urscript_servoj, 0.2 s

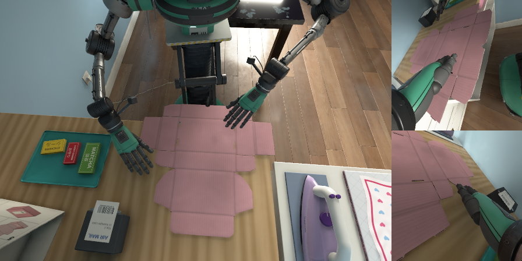R joints 6 42 -6 101 58 -60 -19, 480 -287 819, 0 9 -100, 88 47 4, 29, tips 56 104 74, 27 144 96, 4 153 102, -18 145 97, -39 120 88. L joints 32 68 -57 125 64 -48 -5, 351 155 831, -8 4 -100, -55 83 8, 30, tips 55 -104 75, 27 -144 97, 5 -153 102, -17 -145 98, -40 -121 88. Torso joints 292. Base. Camera 810 -83 1551, -47 3 -88, 10 99 -2
servoj([0.1113, 0.7272, -0.0990, 1.7601, 1.0192, -1.0426, -0.3237]) # right
rq_move(177) # right
set_thumb([0.056, 0.104, 0.074]) # right
set_index([0.027, 0.144, 0.096]) # right
set_middle([0.004, 0.153, 0.102]) # right
set_ring([-0.018, 0.145, 0.097]) # right
set_little([-0.039, 0.120, 0.088]) # right
servoj([0.5576, 1.1895, -0.9886, 2.1751, 1.1185, -0.8372, -0.0922]) # left
rq_move(176) # left
set_thumb([0.055, -0.104, 0.075]) # left
set_index([0.027, -0.144, 0.097]) # left
set_middle([0.005, -0.153, 0.102]) # left
set_ring([-0.017, -0.145, 0.098]) # left
set_little([-0.040, -0.121, 0.088]) # left
set_torso([0.292])
set_base([0.000, 0.000, 0.0000])

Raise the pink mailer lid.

servoj([0.1864, 0.7135, -0.1069, 1.5926, 1.2109, -0.9980, -0.6295]) # right
rq_move(178) # right
set_ring([-0.017, 0.144, 0.098]) # right
set_little([-0.040, 0.123, 0.085]) # right
servoj([0.5199, 1.2253, -1.0129, 2.2195, 1.1676, -0.7611, -0.2503]) # left
set_middle([0.004, -0.153, 0.103]) # left
set_ring([-0.017, -0.144, 0.098]) # left
set_little([-0.040, -0.123, 0.085]) # left
set_base([0.000, 0.000, 0.0003])
